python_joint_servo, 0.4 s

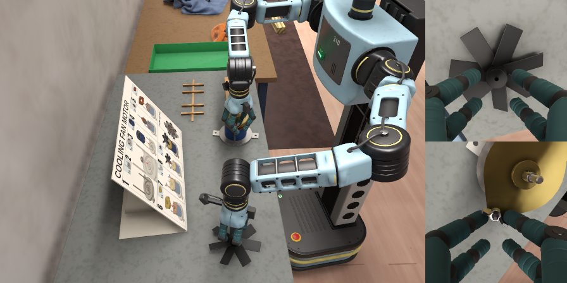R joints 94 4 -97 85 -86 84 62, 424 70 106, 0 0 -100, -94 -33 0, 15, tips 19 -15 131, 19 16 131, -19 15 131, -19 -15 131. L joints 99 64 -113 80 -84 76 -105, 512 425 62, 0 0 -100, -49 -87 0, 32, tips 19 24 131, 19 -24 131, -19 -24 131, -19 24 131. Torso joints 715. Base. Camera 623 884 866, -10 -70 -70, -99 17 -3
right.servo_j([1.636, 0.064, -1.687, 1.481, -1.495, 1.467, 1.074])
right.gripper.move(0.015)
right.move_thumb(0.019, -0.015, 0.131)
right.move_index(0.019, 0.016, 0.131)
right.move_middle(-0.019, 0.015, 0.131)
right.move_ring(-0.019, -0.015, 0.131)
left.servo_j([1.727, 1.110, -1.971, 1.392, -1.459, 1.327, -1.829])
left.gripper.move(0.032)
left.move_thumb(0.019, 0.024, 0.131)
left.move_index(0.019, -0.024, 0.131)
left.move_middle(-0.019, -0.024, 0.131)
left.move_ring(-0.019, 0.024, 0.131)
torso.move(0.715)
base.move(0.000, 0.000, 0.000)

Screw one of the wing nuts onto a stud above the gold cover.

right.servo_j([1.645, 0.058, -1.705, 1.412, -1.476, 1.453, 2.075])
right.gripper.move(0.013)
right.move_thumb(0.018, -0.015, 0.131)
right.move_index(0.019, 0.015, 0.131)
